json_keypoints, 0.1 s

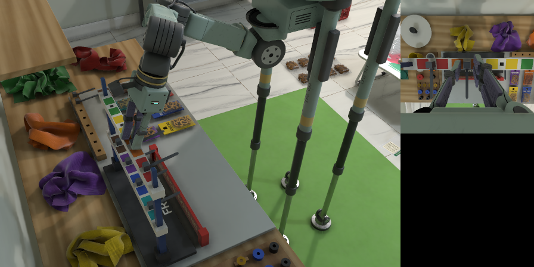R 760 314 1092, 34 2 -94, 3 -100 -1, 26. Base. Camera 915 1002 1742, -31 -67 -68, -91 42 0
{"arm": {"points": [718.6, 312.2, 1204.7, 759.1, 337.3, 1092.1, 760.5, 291.1, 1091.8]}, "base": [0.0, 0.0, 0.000]}

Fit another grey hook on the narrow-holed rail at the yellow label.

{"arm": {"points": [716.7, 307.6, 1216.7, 757.0, 332.8, 1104.1, 758.4, 286.6, 1103.8]}}
